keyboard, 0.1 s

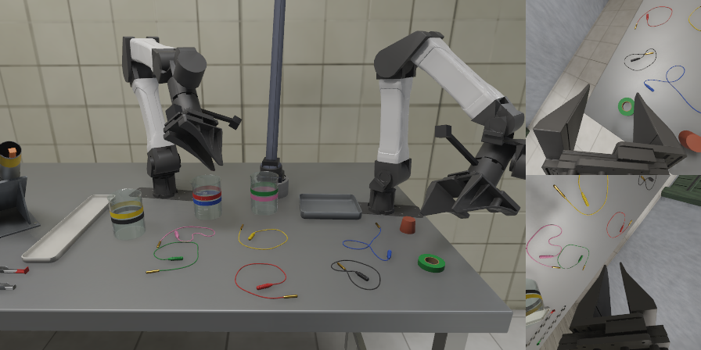R -100 235 715, 27 72 -64, 74 -58 -33, 22. L 325 287 603, -60 58 -55, -30 48 83, 75. Camera 1260, 0 34 94, 100 0 0

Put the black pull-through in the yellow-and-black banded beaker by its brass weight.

R> d26 f6 s12 k3 q4 j4
